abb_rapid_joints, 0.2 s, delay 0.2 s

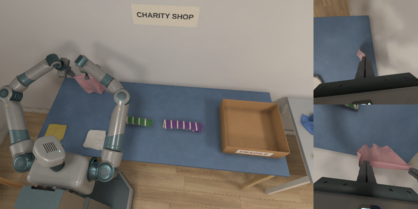R joints 110 9 -82 68 85 -97 56, 744 -2 1134, 37 -1 -93, -5 100 -3, 2. L joints 114 30 -89 82 91 -93 -40, 736 185 1132, 37 1 -93, 93 -3 37, 2. Torso joints 600. Base. Camera -158 -568 2245, 53 7 -85, 11 -99 -2
T_ROB_R: MoveAbsJ [110.2,8.5,-81.6,68.1,85.0,-97.4,55.9], vmax, fine, tool0;
T_ROB_R: g_MoveTo 1.7;
T_ROB_L: MoveAbsJ [114.1,30.0,-88.8,81.7,91.2,-92.9,-40.3], vmax, fine, tool0;
T_ROB_L: g_MoveTo 2.2;
Set_torso [599.9];
Set_base [0.0,0.0,0.0];

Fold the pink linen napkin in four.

T_ROB_R: MoveAbsJ [110.2,8.5,-81.9,68.3,84.5,-97.4,56.4], vmax, fine, tool0;
T_ROB_R: g_MoveTo 3.5;
T_ROB_L: MoveAbsJ [114.1,30.1,-89.0,81.9,90.8,-92.9,-40.2], vmax, fine, tool0;
T_ROB_L: g_MoveTo 5.0;
Set_base [-0.1,0.2,0.0];
